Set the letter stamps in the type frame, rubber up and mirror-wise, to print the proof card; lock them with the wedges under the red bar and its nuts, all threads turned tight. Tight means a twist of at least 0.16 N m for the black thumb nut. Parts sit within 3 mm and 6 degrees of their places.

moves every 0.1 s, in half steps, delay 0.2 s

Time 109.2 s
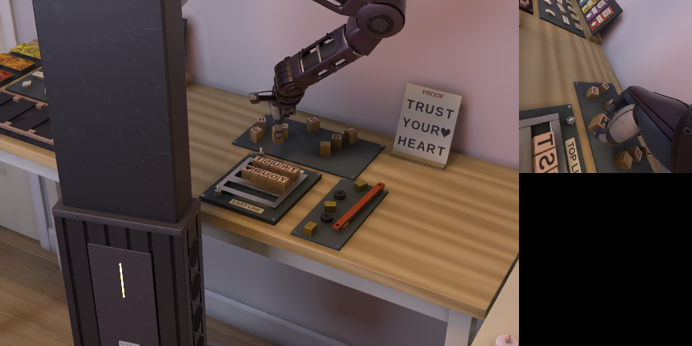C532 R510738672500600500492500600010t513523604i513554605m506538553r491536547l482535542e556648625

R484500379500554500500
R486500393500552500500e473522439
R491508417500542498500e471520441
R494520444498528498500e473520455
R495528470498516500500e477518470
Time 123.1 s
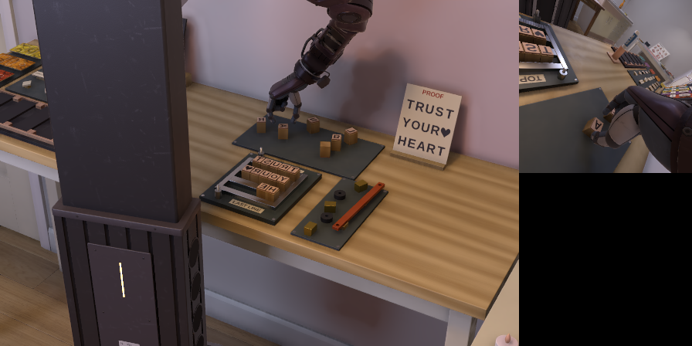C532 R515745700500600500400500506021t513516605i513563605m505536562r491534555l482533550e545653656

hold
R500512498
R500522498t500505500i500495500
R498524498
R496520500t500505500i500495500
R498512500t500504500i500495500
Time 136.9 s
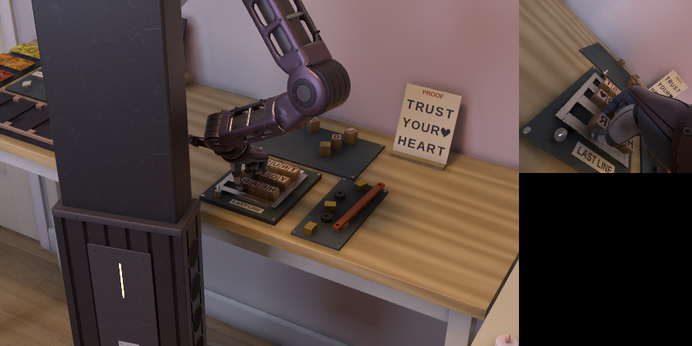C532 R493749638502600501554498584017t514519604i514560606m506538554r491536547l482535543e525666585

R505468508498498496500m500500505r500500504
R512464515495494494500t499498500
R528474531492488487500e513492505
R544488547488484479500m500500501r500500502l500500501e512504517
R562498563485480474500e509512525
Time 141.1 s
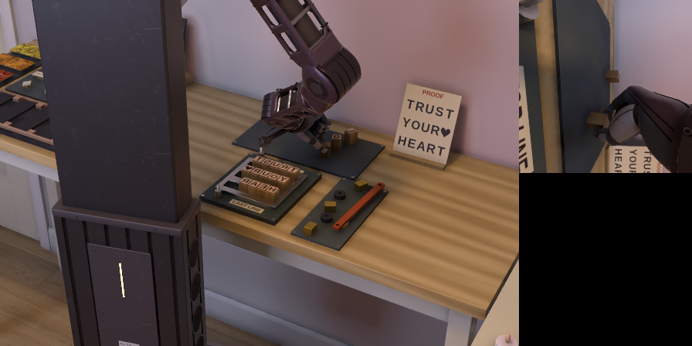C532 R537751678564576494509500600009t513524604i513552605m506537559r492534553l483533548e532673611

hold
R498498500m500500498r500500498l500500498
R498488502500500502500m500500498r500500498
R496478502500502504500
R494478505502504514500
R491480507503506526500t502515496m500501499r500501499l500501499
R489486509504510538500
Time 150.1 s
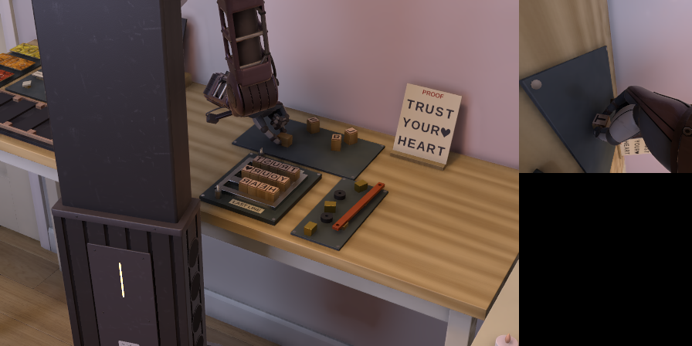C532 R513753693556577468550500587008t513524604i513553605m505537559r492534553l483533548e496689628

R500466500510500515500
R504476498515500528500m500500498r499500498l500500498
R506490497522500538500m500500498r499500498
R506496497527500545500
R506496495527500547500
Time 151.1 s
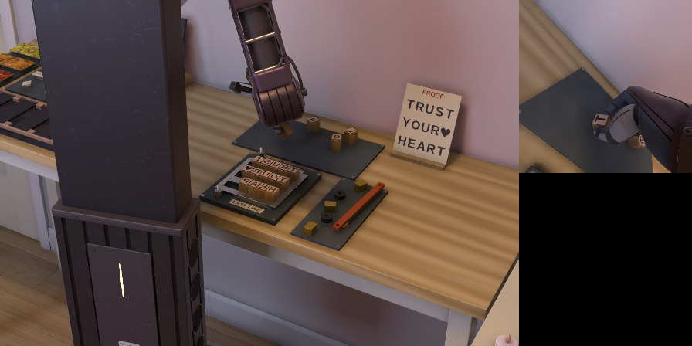C532 R514746692500600500550500587009t513524604i513553605m506538553r492534548l482534544e508684608

R506502495528500551500
R506502497528500551500
R504504500528500549500
R504506500527500547500
R506508497525502541500e569464555
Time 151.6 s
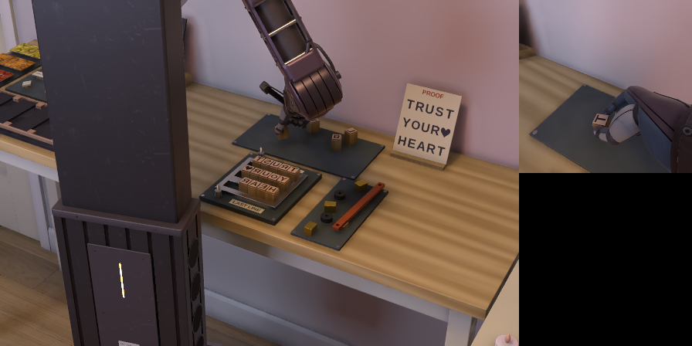C532 R514746692456586525549500587009t513524604i513553605m506538552r492535547l481535543e524676603

R508512497518502532500e538482550
R502516498510500521500e514496539
hold
hold
hold
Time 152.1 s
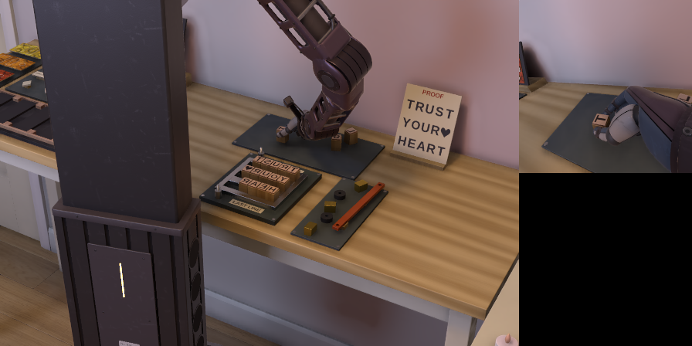C532 R515749692434565538550500586009t513524604i513553605m506538552r492535547l481535543e537670614

hold
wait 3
R496500502
hold
hold
hold
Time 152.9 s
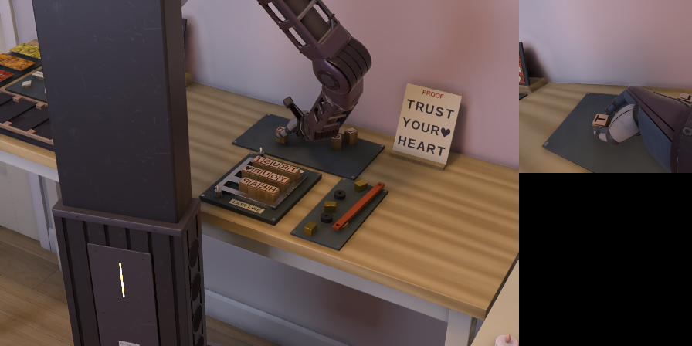C532 R515749692434564538550500587009t513524604i513553605m506538552r492535547l481535543e537670615

R500502500
R500506500
R498508500
R496508500
R498506500t501507498i501492498
R498504500t499500500i500499500
Rt500498500i500502500
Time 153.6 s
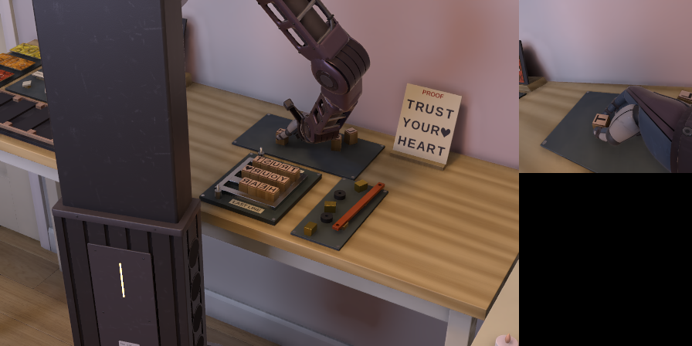C532 R515750692434565538550500587009t513524604i513553605m506538552r492535547l481535543e537670616

Rt500496500i500504500
Rt500493500i500509500m500500502r500500501l500500501
Rt500493500m500499506l501498504
Rt500496500i500505500m500498506r500499505l500499503
Rm500499506r500499504l501498504
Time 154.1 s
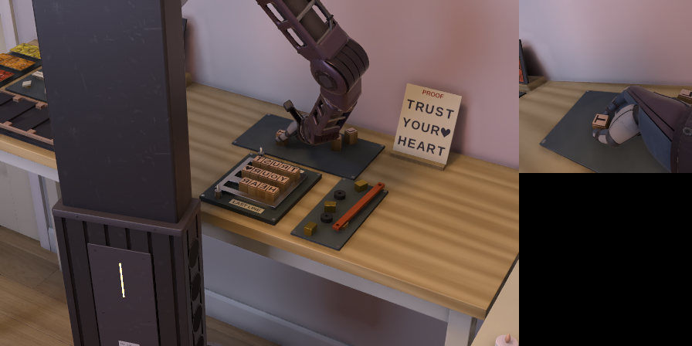C532 R515751692434565538550500587016t512520604i513558605m506538553r492535547l481535543e536671616

Rm500500504l500500503
Rm500500503r500500502l500500501
Rl500500501
Rm500500501r500500502l500500501
hold
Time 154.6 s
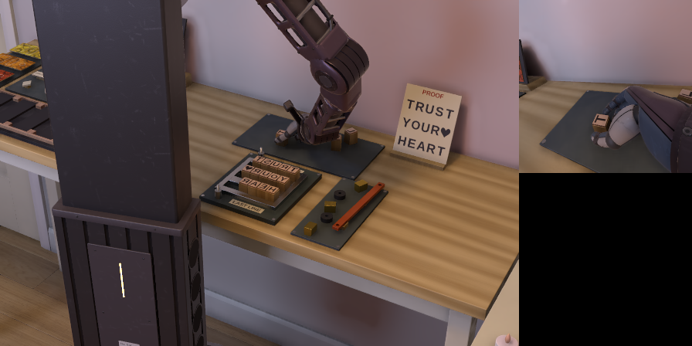C532 R515751692434565538550500587021t512516604i513563606m506536562r492534553l482534548e536671616

Rr500500502
hold
R498494500l501500501
R498482500
R498472500500496500500
R498466502500492498500l500499501
R498472504497484492500
R498484504494470485500
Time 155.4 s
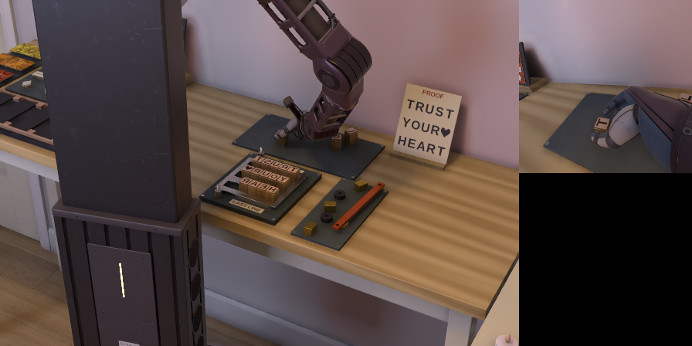C532 R515748692433565537549500587022t512516604i513563606m506537562r492534555l482534550e538669614

R497494506491456477500
R495496509491446471500
R497496506494440466500
R496496504498438466500
R494496503500438466500
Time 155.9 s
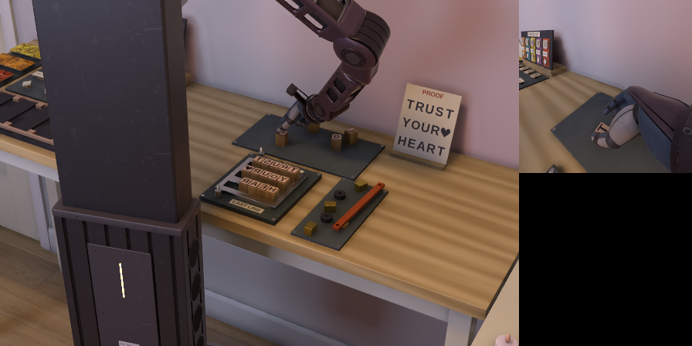C532 R514744692437577513520499598022t512516604i513563606m506537562r492534555l482533550e548660625

R492498503504438465500
R494498503508438467500
R494498501513438468500
R492498499515440470500
R492500499519440472500
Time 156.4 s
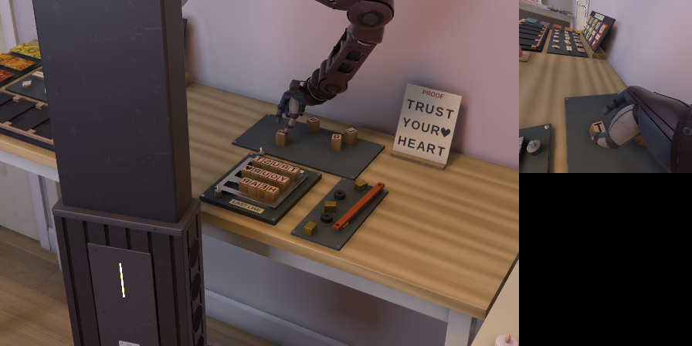C532 R514744692465593487464499593022t512516604i513563606m506537562r492534555l482533550e553649644

R492500499521442475500
R494502497522446479500
R496502496517456486500
R496502496511470491500
R498500500508484495500
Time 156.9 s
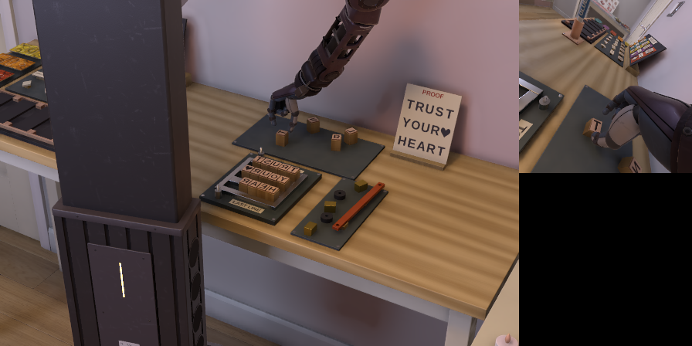C532 R514744693495600495421499561022t512516604i513563606m506537562r492534555l482533550e552644653

hold
hold
hold
hold
hold
R498498498
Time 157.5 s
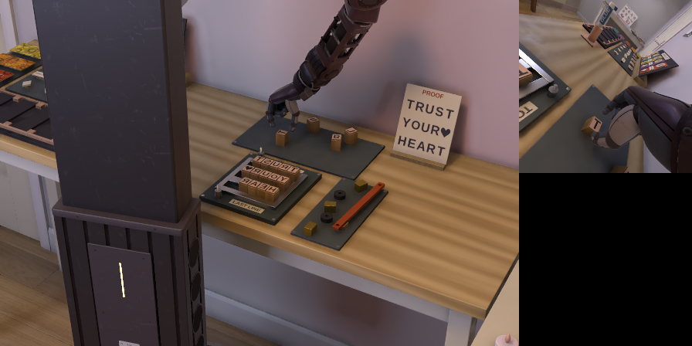C532 R514745692500600500413500549022t512516604i513563606m506537562r492534555l482533550e552644653

hold
R498500498
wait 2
R498510496
R498522496500498500500t500504500i500494500
R498526496
R498520498t500504500i500494500
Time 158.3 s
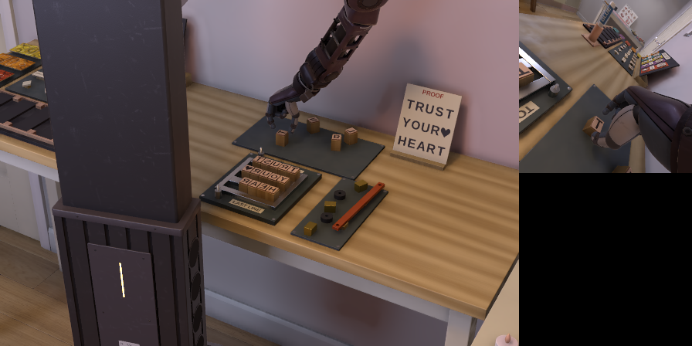C532 R514746692500600500413500549021t512516604i513563606m506537562r492534555l482533550e551645653

R498512498t500504500i500494500
Ri500494500
Rt500504500i500494500
Rt500502500i500496499
Rt501508498i502491497m500500499r500500499l500500498
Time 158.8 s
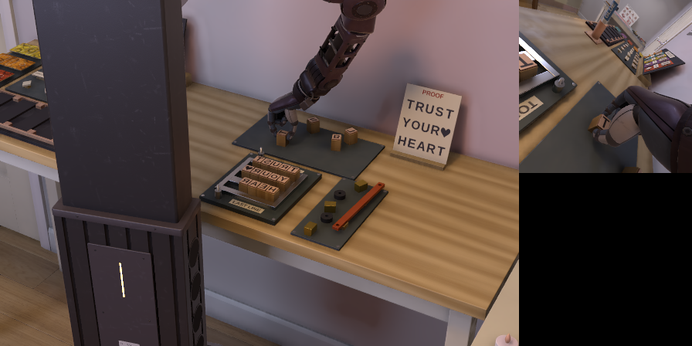C532 R514750692500600500412499548013t512520604i512554606m506537562r492534555l482533550e549649653

Rt501514496i502486495m500500497r500500497l501500498
R498496500t501515496i502486495
R498488500t501516496i502485495m500500497l501500498
R496476496500504500500m500500497r500500498
R490458485500518500500r500500498l500500498
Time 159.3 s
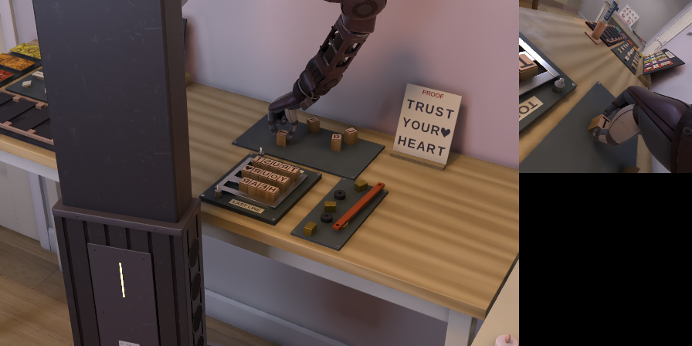C532 R514750692500600500412500548011t512521604i513552605m506537559r492534553l483533548e549649653

R482446468500534500500m500500497r500500498l500500498
R470454447500552500500
R458470430500568500500t502516496m500500498r500500498l500501498
R452484417500576500500m500500498r500500498e504534389
R452494411500578498500
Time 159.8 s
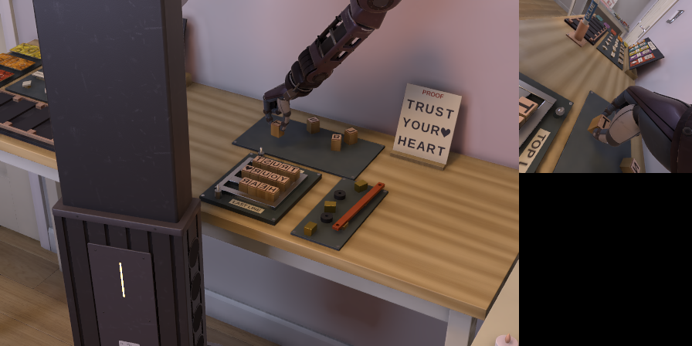C532 R509739683500600500430500572011t512522604i513552605m506537555r492534550l482533546e556642644

R450498411500580500500
R449500409500582500500m500501499r500501499l500501499
R449500409500582500500
R450500411500580498500
R455502421500574498500e430562429
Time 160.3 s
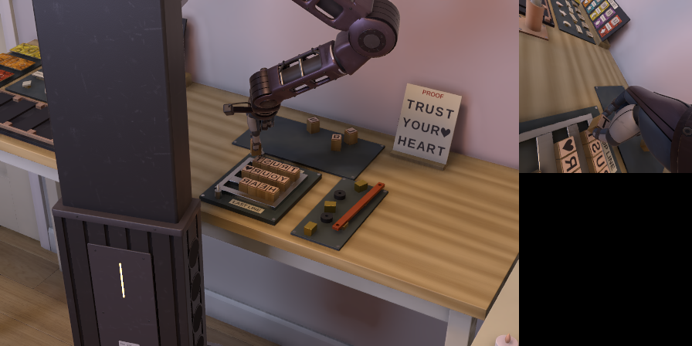C532 R496738660499600500497500600011t513522604i513553606m506538553r492534548l482534544e552654620

R461506436500564498500r499501499l500501499e423550410
R475518455500546498500e433534423
R485528472498530498500e450522451
R493530489e469514475
R496524498500504500500e483508488
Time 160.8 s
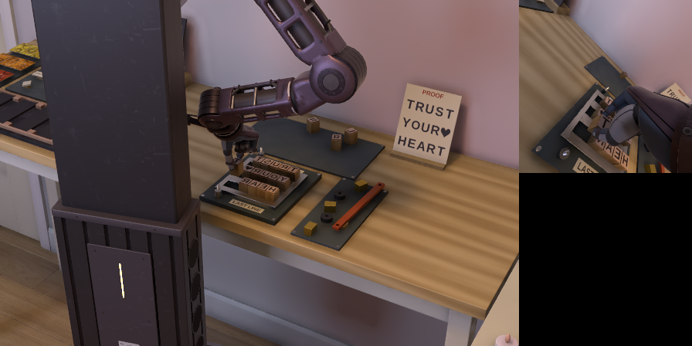C532 R487740643500600501551499586011t513522604i513553606m506538553r491536547l482536543e535668601

R498514502e493502495
hold
hold
hold
hold
hold
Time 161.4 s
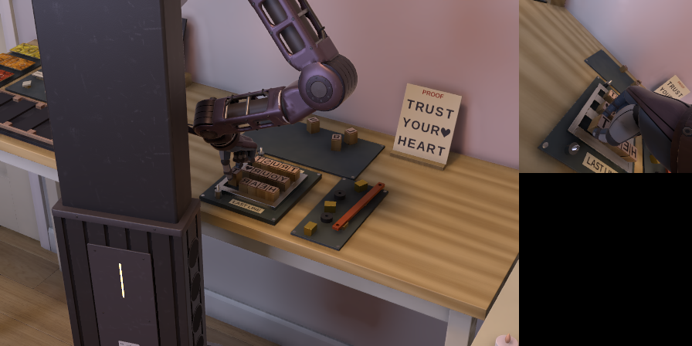C532 R487744642500600500554500584011t513522604i513553606m506538553r491536547l482536543e530670597

R500500504
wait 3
R498502502
R500508502
R500510502500498498500
R500512502e493502493
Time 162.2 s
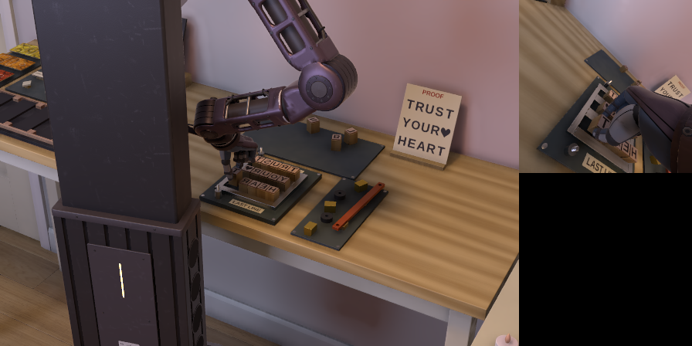C532 R487745642500600500554500584011t513522604i513553606m506538553r491536547l482536543e530670597

R500510502e490502487
R500510500e490500487
R500510500e493500489
R500508502e493500491
R500504502e493498489
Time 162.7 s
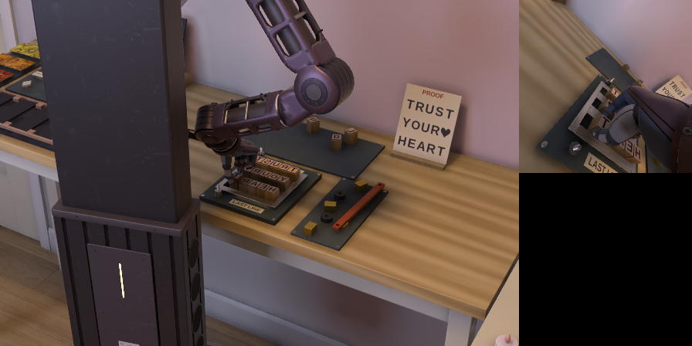C532 R487747642501600500553499585011t513522604i513553606m506538553r491536547l482536543e528670596

R502504502t501511497i502489497e495496489
Rt500503499i500497499e495498489
R500502502t500499500i500501500
R498502502t500497500i500504500
Rt500495500i500507500
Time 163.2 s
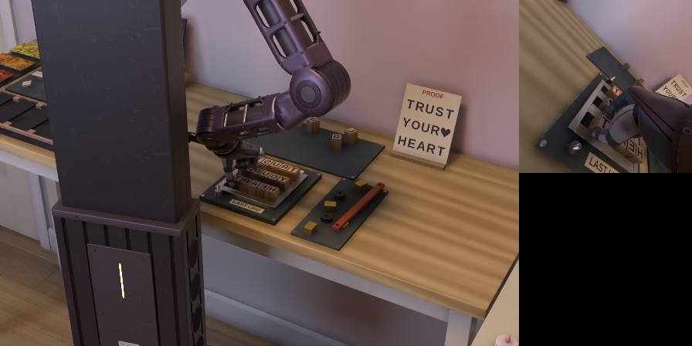C532 R488749642501600500553499585012t513521604i513553606m506538553r491536547l482536543e526670593

Rt500495500i500508500m500501503r500498502l500500502
Rt500498500i500505500m500498506r500499505l500499503
R498496502t500501500m499498506r500499504l501498505
R498486502i500499500m499499506l500499503e496492484
R502474500500502500500t501500500i500501500r500500502e495486470
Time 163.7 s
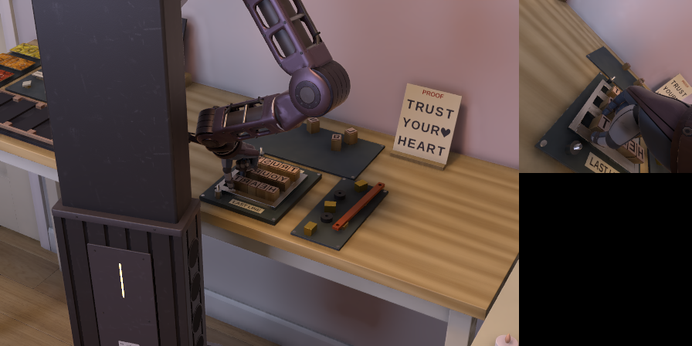C532 R488749642501600500553499585021t512516604i513561606m506537557r491534550l481535545e526670592

R509470495500508500500t500499500m500500502l500500501e494482466
R523472491500518500500m500500501r500500502l500500502e492480463
R546484483500536500500m500500501e480476452
R570496474500552500500r500500502e469474443
R594500463500564500500l501499500e469468443
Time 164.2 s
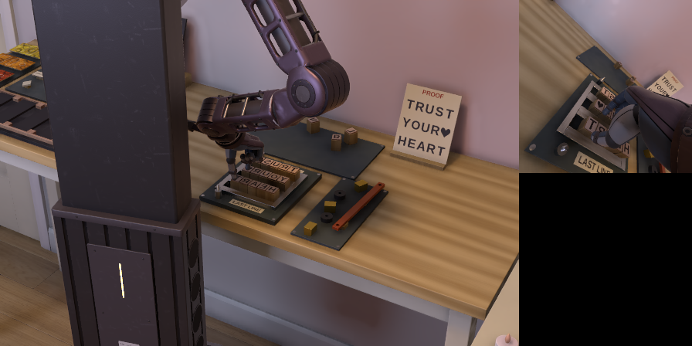C532 R492742640500600500562500579021t513516604i513562606m505536562r491534553l481534548e524667586

R612500455500572498500l501499500
R619502452500574498500r500500501
R618506456500572500500l500500501
R604514462500568500500l500500501e512492501
R585524468500562498500e505506508
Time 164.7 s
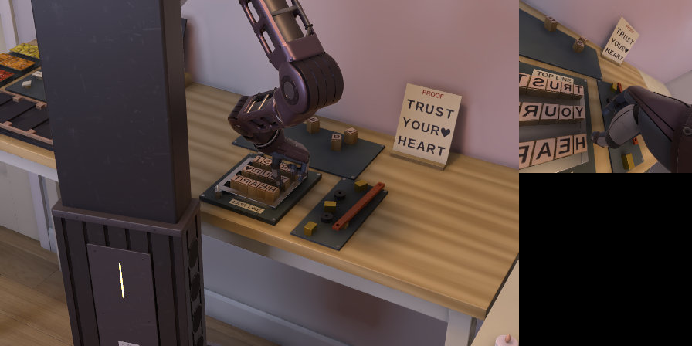C532 R519743629500600500596500529021t513516604i513562606m505536562r491534555l482533549e520659574

R556524478498546498500
R533518488498528498500
R516510496
R502504500500504500500
R498500502
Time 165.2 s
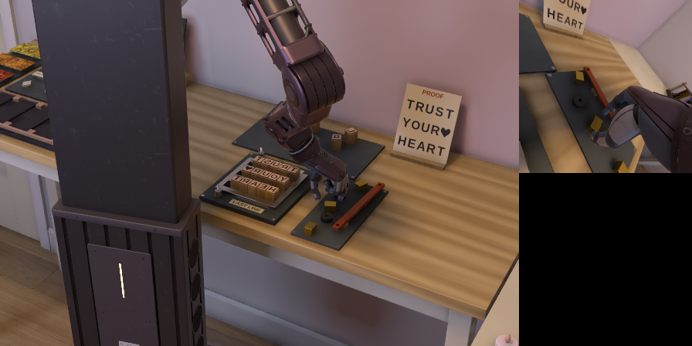C532 R536748622500600500599500487021t513516604i513562606m505536562r491534555l482533550e521659575

hold
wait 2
R500508502
R500516502t500505500i500494500
R498518502
R498516502t500505500i500494500
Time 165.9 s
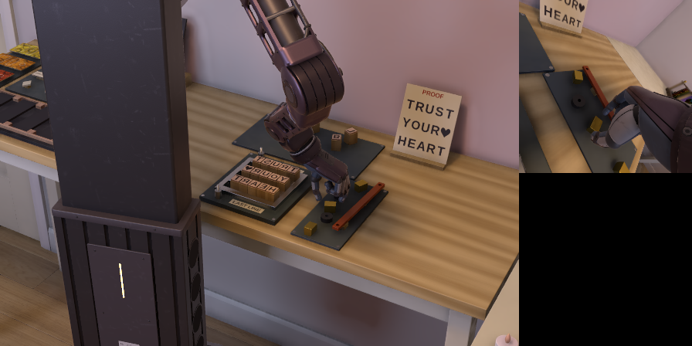C532 R536749622500600500599500487021t513516604i513562606m505536562r491534555l482533550e521660575

Rt500504500i500493500
Rt500504500i500493500
Rt500502500i500497499
Rt500505499i501494498
Rt501511497i502490496m500500498r500500498l501500498
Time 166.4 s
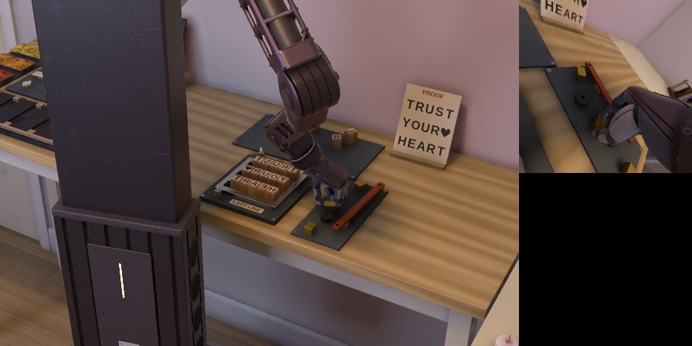C532 R536752622500600500599500487012t513521605i513555606m505537562r491534555l482533550e520662576

Rt501515496i502486496m500500497
R498498502i502487496r500500497
R498488502i502486496m500500497l500500498
R498476504500498500500r500500498
R491460509500492500500m500500497r500500498l500500498
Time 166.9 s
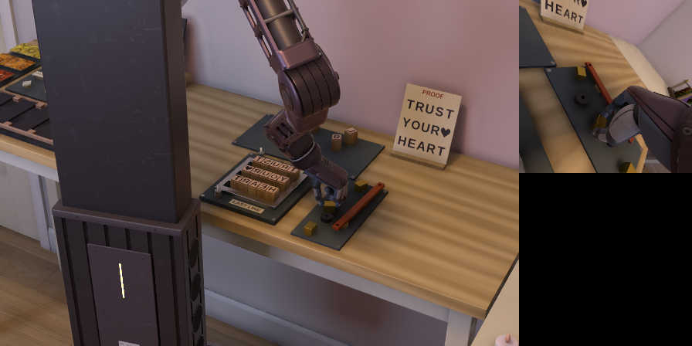C532 R536752622500600500599500487010t513522604i513553605m505537560r491534553l482533548e520662576

R480448518500484500500e523472491
R464454536500468498500m500500497r500500498l501501498
R448468552500454500500e500500502
R431484570500446500500m500500498r500500498l500501498e466524498
R419494582500440500500e461538508
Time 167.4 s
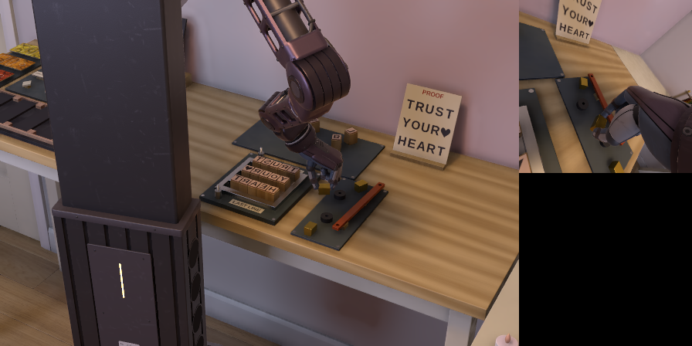C532 R532742626500600500600500500010t513522605i513553606m505537556r492534551l482534546e523657574

R411498587500438500500m500501498r500501498l500500498e479540527
R413500588500438500500e497538541
R417502586500438500500e503538546
R419502582500438502500e508536549
R431502568500446502500e511526545
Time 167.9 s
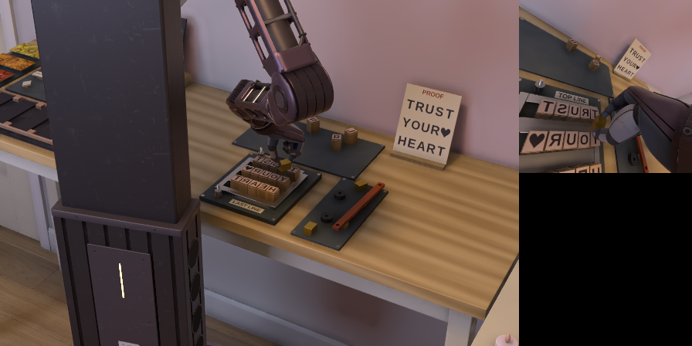C532 R512739646501600500586500551011t513522605i513553606m505538553r492535548l482534543e517666579

R446506554500454502500t502514496r500501499l500501500
R466520534500468502500
R480530518500482502500
R491530509
R496524504500498500500
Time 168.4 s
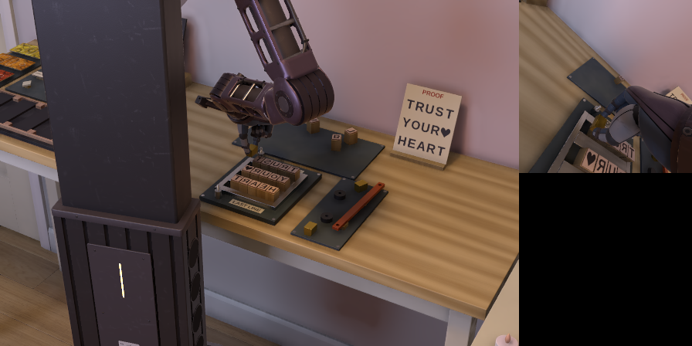C532 R496742662500600500555500583011t513522604i513553606m505538553r492535547l482535543e518673590

R498514502
hold
hold
hold
R500500500500502500500
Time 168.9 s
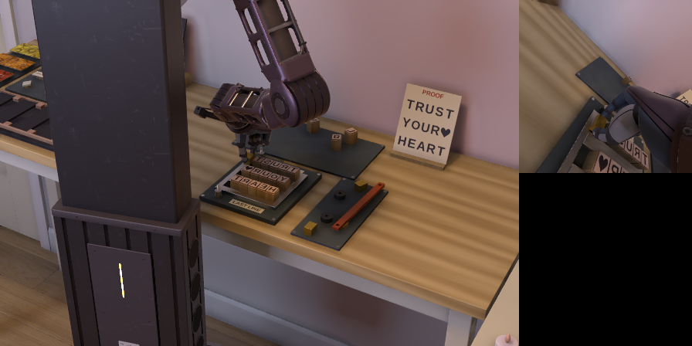C532 R495747663500600500552500585011t513522604i513553606m505538553r492536547l482535543e517675592

R502504500500504498500
R504508500
R502510500
R500508500
R500506502
R500506502
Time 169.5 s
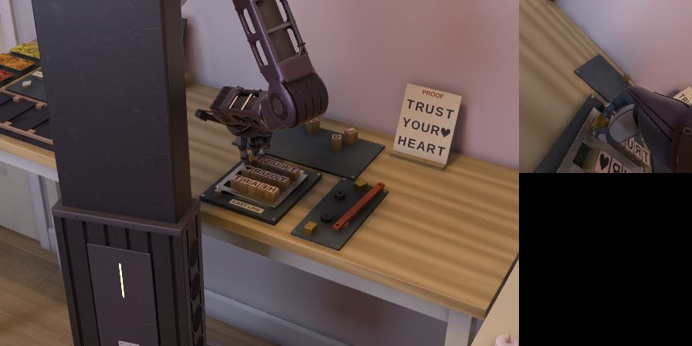C532 R496748663501600500554500584011t513522604i513553606m505538553r492536547l482535543e516675592

hold
R498504500t501507498i501493498
Rt500501500i500499500
R498502500t500498500i500502500
Rt500496500i500504500
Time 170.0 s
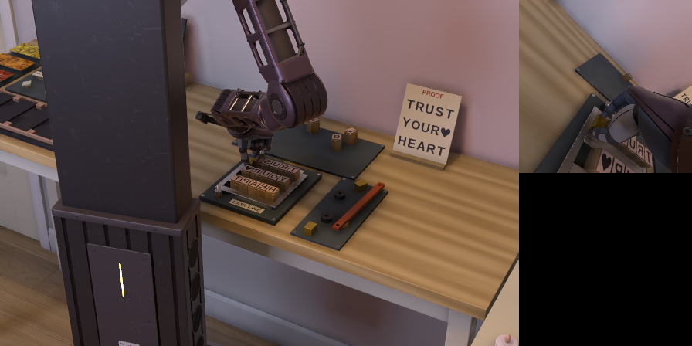C532 R496750663501600500554500584011t513522604i513554606m505538553r492536547l482535543e516675592

R498500502t500495500i500507500m500500502r500500501l500500501
Ri500506500m500499506r500497503l501497503
Rt500499500i500503500m500498506r500499505l500499503
R498494502m500499506r500499503l501498503
R498484502m500500504r500500502l500500504
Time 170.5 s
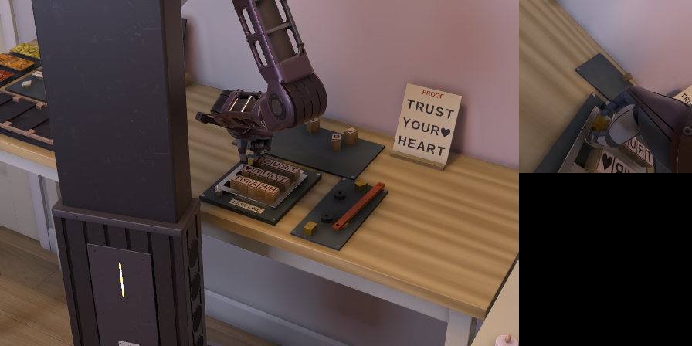C532 R496750663501600500554500584020t513517605i513561606m505537556r492534549l482534544e516675592

R500474498t499499500i499501500r500501503
R502464496m500500502r500500503l500500503
R508468485m500500501
R517482468r500500502e528472479
R526494447r500500501e535460468
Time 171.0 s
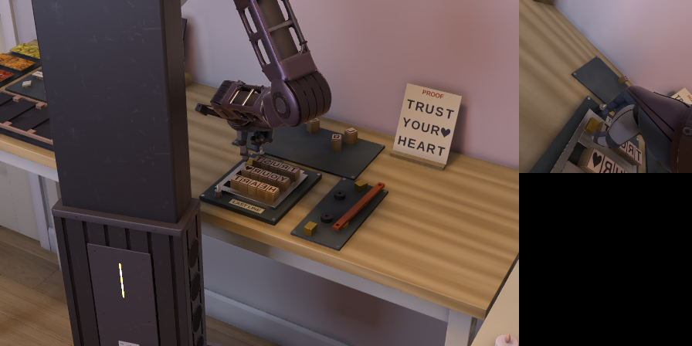C532 R496744662501600500554500584020t513517605i513562606m505536562r492534554l482533549e517674590

R536500424e537446458
R544500408500502500500
R549500400
R551500396
R550500394e533426468
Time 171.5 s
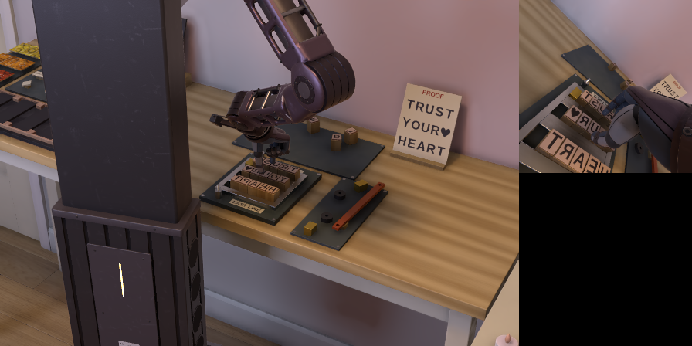C532 R505742643501600500554500584021t512516605i512562606m505536562r492534555l482533550e526662581

R551504396e530434479
R551508398e536448496
R544516406e536468512
R537522421e526488519
R528522445e514500515
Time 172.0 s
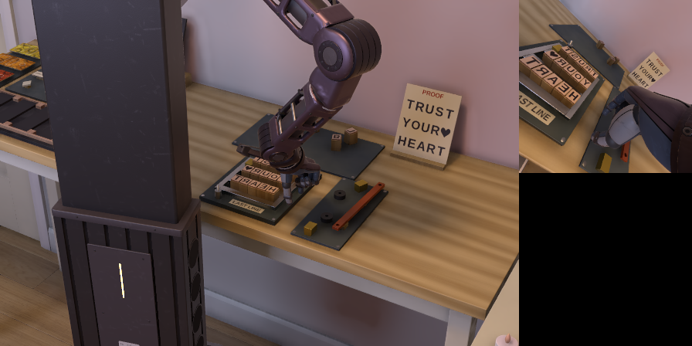C532 R519744615501600500554500584021t512516605i512562606m505536562r492534555l482533550e535644574

R518516466
R508510481
hold
hold
hold
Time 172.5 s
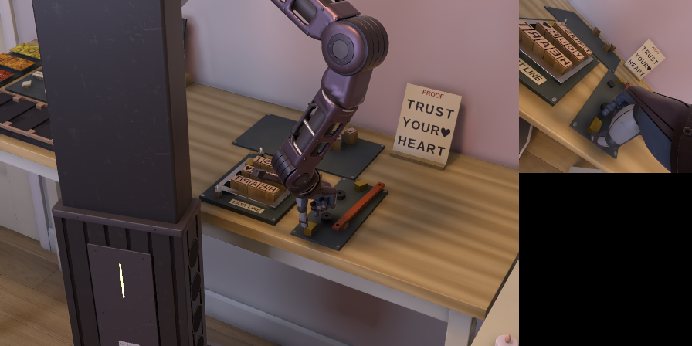C532 R525748603501600500554499584021t512516605i512562606m505536562r492534555l482533550e538643576

R500500504500500502500
hold
R498504502
R498512502
R498518502t500505500i500492500
R498518502
